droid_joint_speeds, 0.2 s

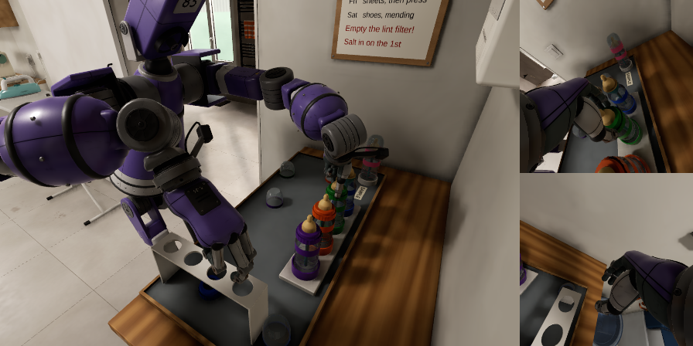R joints 127 68 -98 107 71 -72 52, 527 -317 1141, 1 0 -100, 99 -17 0, 42, tips 15 18 124, 24 75 125, 7 75 125, -10 40 66. L joints 112 -2 -104 38 84 -115 147, 571 93 1048, 0 -1 -100, 36 -93 1, 48, tips 15 -16 125, 24 -78 126, 6 -78 125, -10 -40 66. Torso joints 487. Base. Camera 733 -527 1477, -47 71 -53, 84 54 -2

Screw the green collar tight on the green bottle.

[0.00, 0.00, 0.00, 0.00, 0.00, 0.00, 0.00, 0.56, 0.000, 0.000, 0.000, 0.000, 0.000, 0.000, 0.000, 0.000, 0.000, 0.000, 0.000, 0.000, 0.00, 0.00, 0.00, -0.01, 0.00, 0.00, 0.00, 0.53, -0.001, -0.001, 0.000, -0.001, 0.006, 0.000, 0.000, -0.007, 0.000, 0.000, 0.000, 0.000, 0.000, 0.000, 0.000, 0.00]
